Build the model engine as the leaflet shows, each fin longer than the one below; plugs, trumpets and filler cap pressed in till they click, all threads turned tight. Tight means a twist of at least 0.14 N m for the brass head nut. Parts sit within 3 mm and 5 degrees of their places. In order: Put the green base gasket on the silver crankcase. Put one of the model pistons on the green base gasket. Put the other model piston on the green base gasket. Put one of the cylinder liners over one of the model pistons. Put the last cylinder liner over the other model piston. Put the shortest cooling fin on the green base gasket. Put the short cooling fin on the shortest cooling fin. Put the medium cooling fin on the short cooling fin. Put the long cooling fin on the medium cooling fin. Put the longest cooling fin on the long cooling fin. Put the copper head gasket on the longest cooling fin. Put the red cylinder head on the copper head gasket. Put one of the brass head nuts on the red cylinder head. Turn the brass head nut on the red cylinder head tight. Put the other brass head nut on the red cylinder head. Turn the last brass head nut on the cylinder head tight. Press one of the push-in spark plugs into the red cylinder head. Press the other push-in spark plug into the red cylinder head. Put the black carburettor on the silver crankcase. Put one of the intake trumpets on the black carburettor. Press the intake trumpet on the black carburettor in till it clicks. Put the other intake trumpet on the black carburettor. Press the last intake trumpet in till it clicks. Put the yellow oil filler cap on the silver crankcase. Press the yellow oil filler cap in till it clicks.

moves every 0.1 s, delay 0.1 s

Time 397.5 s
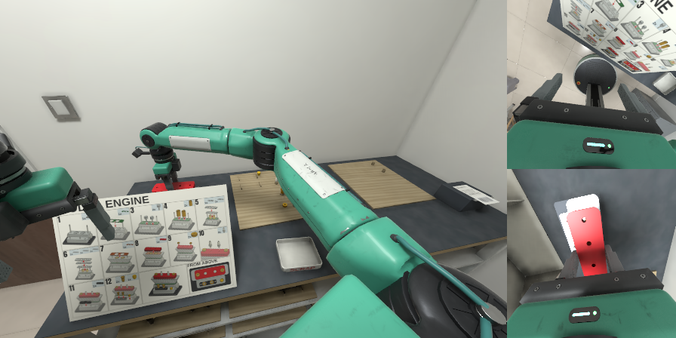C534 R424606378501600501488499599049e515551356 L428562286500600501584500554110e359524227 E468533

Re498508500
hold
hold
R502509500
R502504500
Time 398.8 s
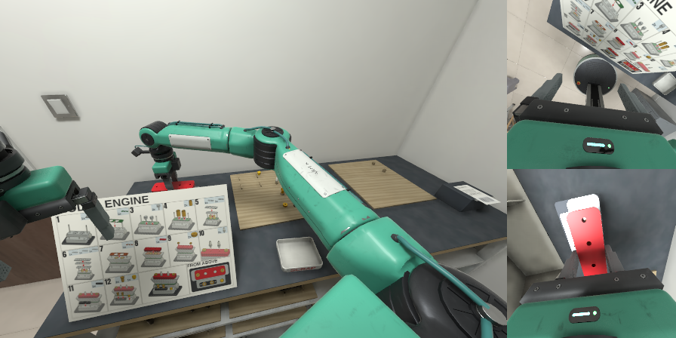C534 R424605377501600501488499599049e516550355 L429562285500600500584500554110e360523227 E468533

hold
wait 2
R502501499
R502503498
R501503499
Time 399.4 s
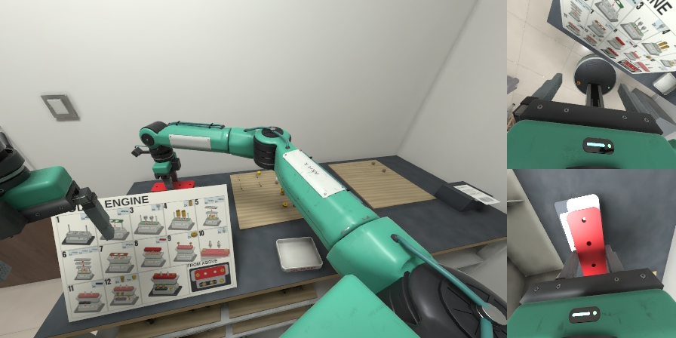C534 R424606377501600501488499599049e515550355 L429562285500600500584500554110e360523227 E468533

R501503499
hold
R501503499500500500500
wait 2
R502499499
R502496499
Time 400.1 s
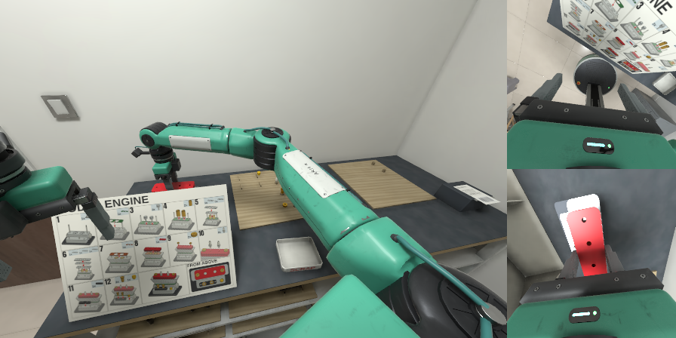C534 R424606377501600501488499599049e515551355 L428562286500600500584500554110e359523227 E468533

R501495499
hold
hold
hold
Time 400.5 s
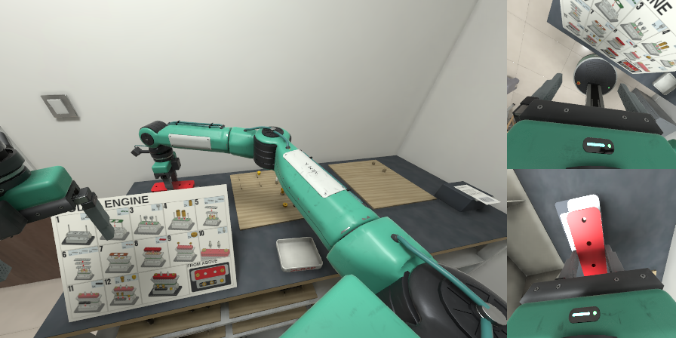C534 R424605377501600501488499599049e515550355 L429562285500600500584500554110e360523226 E468533

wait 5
R501500499
R501503499
R501504499
R501503499
R501501499
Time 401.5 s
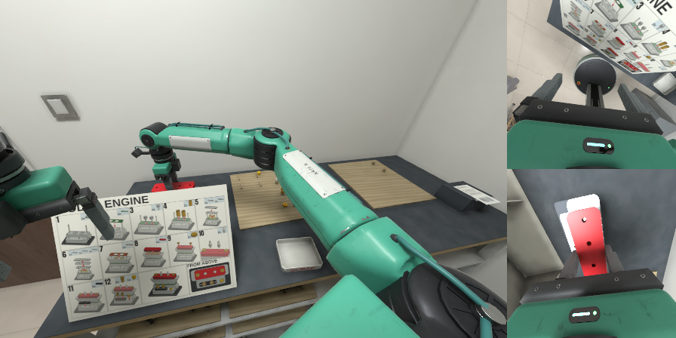C534 R424606377501600501488499599049e515551355 L429562285500600500584500554110e360523226 E468533

hold
hold
R501502499
R501504499
R501505499
